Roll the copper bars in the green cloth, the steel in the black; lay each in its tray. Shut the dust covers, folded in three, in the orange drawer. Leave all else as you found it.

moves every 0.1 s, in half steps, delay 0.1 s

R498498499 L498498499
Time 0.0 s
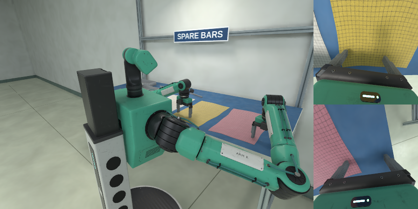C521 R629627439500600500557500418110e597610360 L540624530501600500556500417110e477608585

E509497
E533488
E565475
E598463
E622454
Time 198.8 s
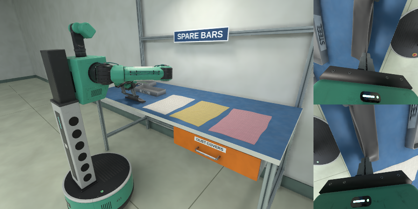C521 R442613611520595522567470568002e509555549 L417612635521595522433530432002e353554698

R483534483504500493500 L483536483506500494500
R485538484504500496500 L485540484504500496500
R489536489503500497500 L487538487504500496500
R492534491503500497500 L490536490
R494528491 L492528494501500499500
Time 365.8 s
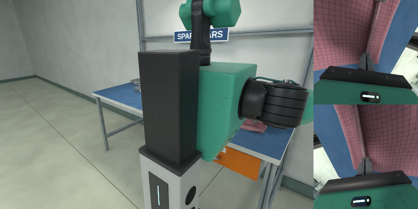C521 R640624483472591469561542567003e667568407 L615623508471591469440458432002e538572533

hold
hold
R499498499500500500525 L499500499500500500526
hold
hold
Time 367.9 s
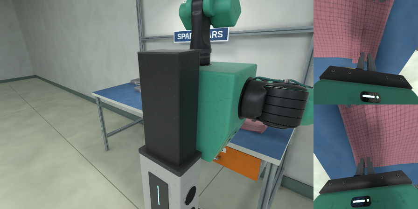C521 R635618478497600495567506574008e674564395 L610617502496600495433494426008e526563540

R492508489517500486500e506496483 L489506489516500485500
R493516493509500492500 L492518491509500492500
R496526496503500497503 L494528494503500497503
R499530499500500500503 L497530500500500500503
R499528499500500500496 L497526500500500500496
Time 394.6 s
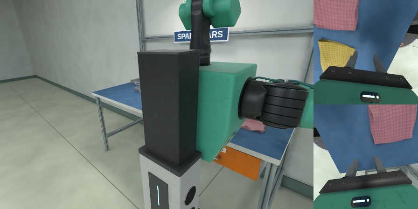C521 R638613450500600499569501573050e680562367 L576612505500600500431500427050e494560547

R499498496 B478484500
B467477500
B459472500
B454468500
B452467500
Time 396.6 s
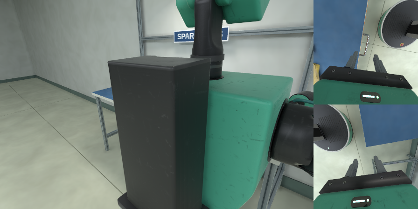C521 R630613400500600499569501572050e672562317 L568613455502600502431503427050e485561498

L479522490516500485496
L479526490519500482500
L479526490519500482500
L477528488519500482500
L477526488520500480500
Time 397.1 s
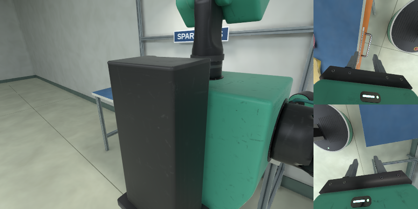C521 R630613400500600499569501572050e672562317 L563620453518597518434525430046e478566497

L477526488520500480500
L479524487520500480495
L482524490521500482500
L483524491521500482500
L483528491520500480500
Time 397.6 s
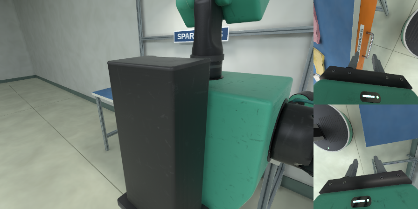C521 R630613400500600499569501572050e672562317 L558628450534586537441550437041e473574494

L482534493520500480500
L482542493520500480500
L486546494520500480493e486538483
L490546496520500480500
L492542497519500482500
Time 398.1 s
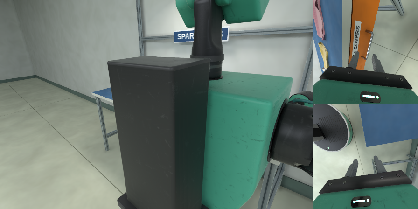C521 R630613400500600499569501572050e672562317 L553639448549570552452571449034e468585489

L494538500517502483500
L503538506514502486500
L511538514509500492500
L521534521
L521526521e516496504
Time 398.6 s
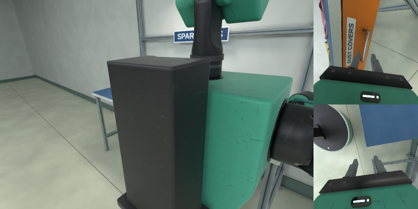C521 R630613400500600499569501572050e672562317 L554650451557557559461582459034e467592486

L517518517
L508508509
hold
L500498500
hold
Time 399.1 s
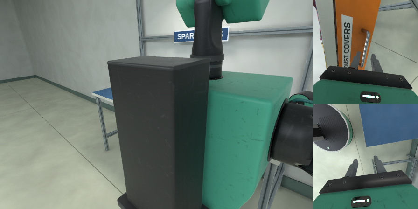C521 R630613400500600499569501572050e672562317 L558654454557557559461582458034e469591486

hold
hold
L501500501
L506504506
L510508510
L511508511
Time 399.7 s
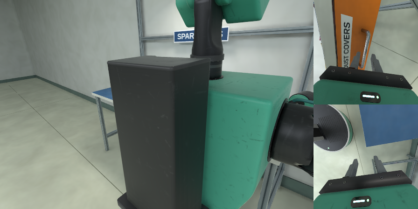C521 R630613400500600499569501572050e672562317 L559655455557557559461582458034e470591486

L514510511
L514510511
L511510511
L511510511
L510508510
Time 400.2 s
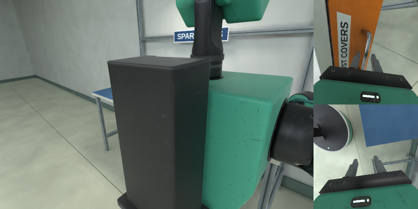C521 R630613400500600499569501572050e672562317 L563658459557557559461582458034e471591487

L507506507
hold
hold
hold
L499498499500500500466
hold
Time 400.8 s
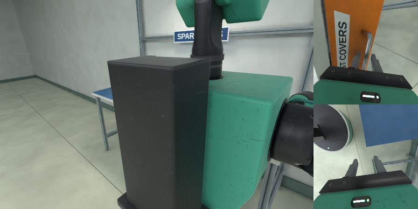C521 R630613400500600499569501572050e672562317 L564659460557557559461582458032e472591487

hold
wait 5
L497500497
L494500494
L490500490
L489500489
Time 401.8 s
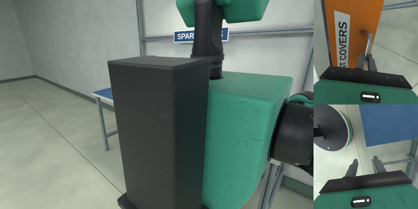C521 R630613400500600499569501572050e672562317 L564659460557557559461582459012e471592486

L489500489
L490500490
L490500490
L489500489
L489500489
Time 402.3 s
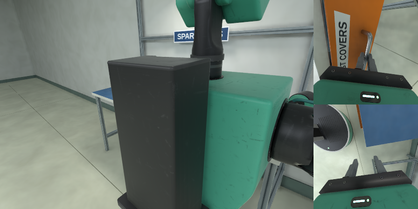C521 R630613400500600499569501572050e672562317 L561659457557557559461582459012e470593486

L489500489
L489500489
L490500490
L490500490
L490500490
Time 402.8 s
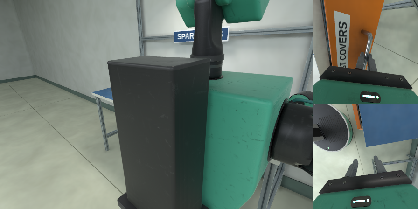C521 R630613400500600499569501572050e672562317 L559659455557557559461582459012e469594485

L489500489
L489500489
L489498489
L490498490
L490498490
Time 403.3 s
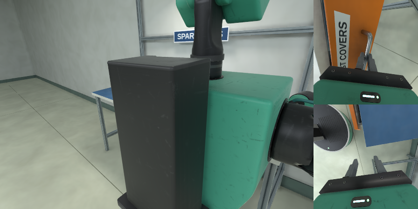C521 R630613400500600499569501572050e672562317 L557659453557557559461582459012e468594484

L490498490
L490498490
L490498490
L490498490
L489498489
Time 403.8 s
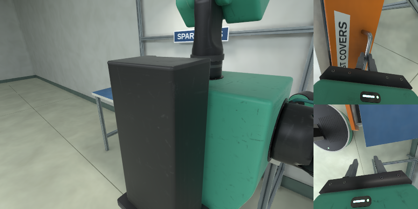C521 R630613400500600499569501572050e672562317 L555659451557557559461582459012e467595483

L489498489
L490498490
L490498490
L490498490
L490498490
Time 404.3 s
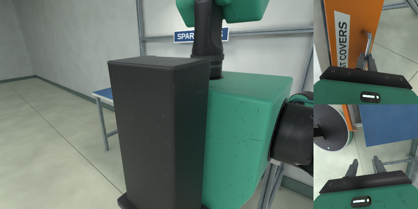C521 R630613400500600499569501572050e672562317 L552659448557557559461582459012e466596483

L490498490
L489498489
L490498487
L492498489
L492498489
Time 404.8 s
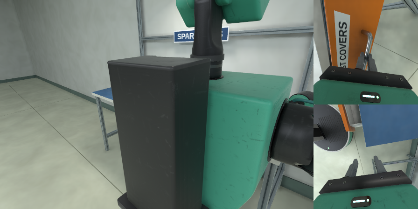C521 R630613400500600499569501572050e672562317 L550659446557557559461582459012e465597482

L492498489
L492498489
L492498489
L492498489
L492498489
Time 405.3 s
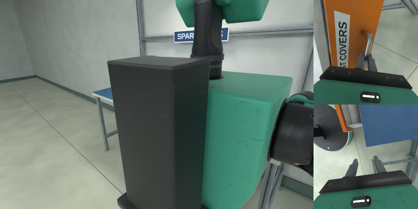C521 R630613400500600499569501572050e672562317 L548659444557557559461582459012e464598481

L490498487
L490498487
L492498489
L492498489
L492498489
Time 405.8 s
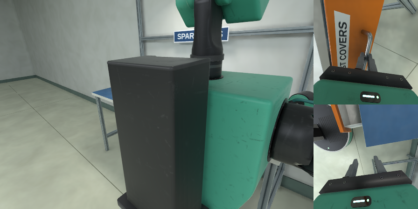C521 R630613400500600499569501572050e672562317 L546659442557557560461582459012e463600480

L492498489
L492498489
L490498487
L490498487
L492498489
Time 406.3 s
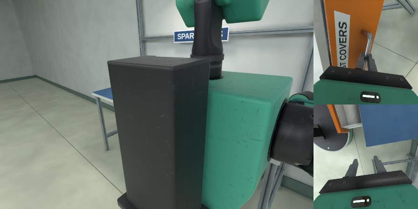C521 R630613400500600499569501572050e672562317 L544659439557557560461582459012e462601479

L492498489
L492498489
L490498487
L492498489
L492498489
